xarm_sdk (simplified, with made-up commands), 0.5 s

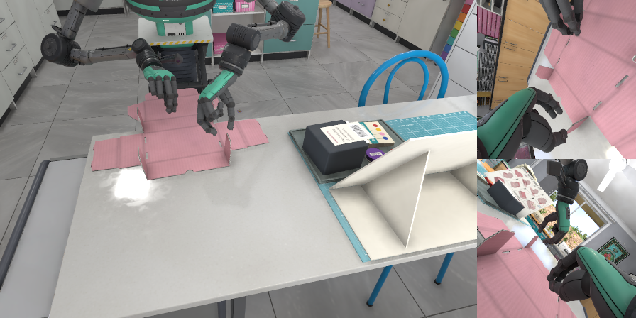R 492 -43 821, 62 4 -78, 71 39 58, 0, tips 15 41 124, 24 50 125, 6 50 125, -9 41 61, -21 40 55. L 641 82 841, 45 17 -88, -7 98 16, 28, tips 15 -26 124, 24 -68 125, 6 -68 125, -10 -40 66, -21 -39 59. Base. Camera 1272 -10 1284, -74 16 -65, 20 98 2
right.set_servo_cartesian([492.2, -43.4, 821.0, 143.3, 12.3, 109.3])
right.set_gripper_position(0)
right.move_thumb(15.1, 40.8, 124.3)
right.move_index(23.8, 49.9, 125.0)
right.move_middle(6.4, 50.1, 125.0)
right.move_ring(-9.5, 41.0, 60.6)
right.move_little(-21.4, 40.0, 54.9)
left.set_servo_cartesian([641.3, 82.3, 840.9, 169.8, 27.0, 179.4])
left.set_gripper_position(246)
left.move_thumb(15.3, -25.5, 124.3)
left.move_index(23.8, -68.2, 125.4)
left.move_middle(6.3, -68.5, 125.1)
left.move_ring(-9.9, -39.9, 66.2)
left.move_little(-21.4, -39.2, 59.5)
base.move(0.0, 0.0, 0.0)

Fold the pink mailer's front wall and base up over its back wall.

right.set_servo_cartesian([491.4, -42.5, 820.7, 143.3, 12.4, 109.3])
right.set_gripper_position(2)
right.move_thumb(15.6, 45.0, 122.3)
right.move_index(23.3, 48.0, 124.3)
right.move_middle(6.6, 48.7, 124.3)
right.move_ring(-9.6, 41.1, 60.5)
right.move_little(-21.1, 40.0, 54.8)
left.set_servo_cartesian([652.6, 89.6, 819.3, 169.7, 27.0, 179.4])
left.set_gripper_position(173)
left.move_thumb(15.3, -30.5, 124.3)
left.move_index(23.8, -63.2, 125.4)
left.move_middle(6.3, -63.5, 125.1)
left.move_ring(-9.9, -39.8, 66.2)
left.move_little(-20.7, -39.1, 58.9)
base.move(0.2, -0.1, 0.0)
